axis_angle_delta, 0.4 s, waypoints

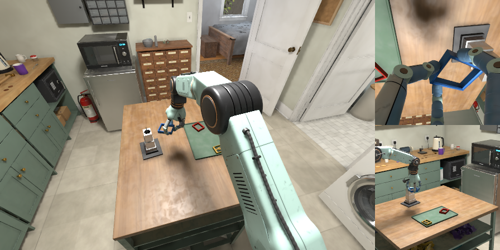R 647 101 167, 8 15 -99, 44 88 17, 40, tips 0 -4 144, 35 19 146, -35 19 146. Base. Head -15 41. Camera 50 188 718, 73 -20 -66, -26 -97 0

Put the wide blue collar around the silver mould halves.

position: 0.3 7.7 5.0; rotation: 0.03 0.00 -1.00 30.3; gripper: 2.5; thumb: 0.0 0.6 -0.3; index: -1.8 -0.6 -0.4; middle: 1.8 -0.7 -0.5
base: 0.0 0.0 0.0
